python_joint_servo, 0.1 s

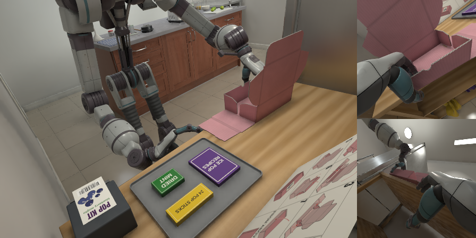R joints 7 8 1 81 130 -61 -134, 587 -104 781, 73 62 -28, 4 37 93, 104, tips 21 -4 153, 30 120 155, 6 120 154. L joints 30 43 -31 116 23 -69 37, 643 228 899, 9 -1 -100, -99 10 -9, 56, tips 22 -20 153, 30 -95 154, 6 -96 154. Torso joints 545. Base. Camera 1120 -558 1363, -68 49 -54, 65 75 -14
right.servo_j([0.121, 0.138, 0.014, 1.415, 2.274, -1.064, -2.345])
right.gripper.move(0.104)
right.move_thumb(0.021, -0.004, 0.153)
right.move_index(0.030, 0.120, 0.155)
right.move_middle(0.006, 0.120, 0.154)
left.servo_j([0.526, 0.753, -0.533, 2.026, 0.404, -1.213, 0.639])
left.gripper.move(0.056)
left.move_thumb(0.022, -0.020, 0.153)
left.move_index(0.030, -0.095, 0.154)
left.move_middle(0.006, -0.096, 0.154)
torso.move(0.545)
base.move(0.000, 0.000, 0.000)

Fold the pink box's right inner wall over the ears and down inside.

right.servo_j([0.122, 0.139, 0.013, 1.417, 2.272, -1.060, -2.342])
right.move_index(0.030, 0.121, 0.155)
left.servo_j([0.533, 0.750, -0.538, 2.013, 0.416, -1.220, 0.632])
left.move_index(0.030, -0.097, 0.155)
left.move_middle(0.006, -0.096, 0.155)
